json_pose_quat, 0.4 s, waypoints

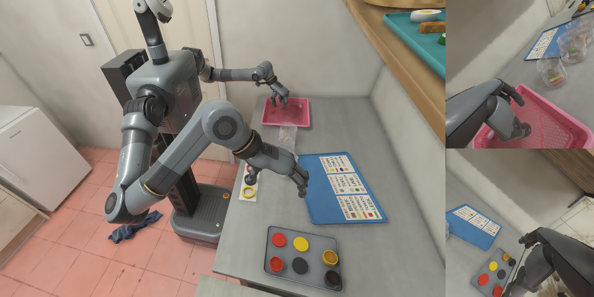R 500 -362 364, 1 1 -100, 100 8 1, 96, tips 17 -13 122, 29 106 123, 6 107 125, -18 107 121. L 484 353 120, 1 0 -100, -95 31 -1, 22, tips 17 -20 124, 26 -73 125, 6 -43 75, -13 -40 67. Base. Camera 503 -676 780, -27 67 -69, 96 25 -13
{"right": {"position": [0.500, -0.362, 0.364], "rotation": [0.002, 0.676, 0.736, 0.005], "gripper": 0.096, "thumb": [0.017, -0.013, 0.122], "index": [0.029, 0.106, 0.123], "middle": [0.006, 0.107, 0.125], "ring": [-0.018, 0.107, 0.121]}, "left": {"position": [0.484, 0.353, 0.120], "rotation": [0.001, -0.587, 0.810, -0.004], "gripper": 0.022, "thumb": [0.017, -0.020, 0.124], "index": [0.026, -0.073, 0.125], "middle": [0.006, -0.043, 0.075], "ring": [-0.013, -0.040, 0.067]}, "base": [0.000, 0.000, 0.000]}

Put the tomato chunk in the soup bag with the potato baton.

{"right": {"rotation": [0.002, 0.677, 0.736, 0.005]}, "left": {"position": [0.447, 0.463, 0.082], "rotation": [0.000, -0.617, 0.787, -0.001], "thumb": [0.017, -0.019, 0.124], "ring": [-0.013, -0.041, 0.066]}}
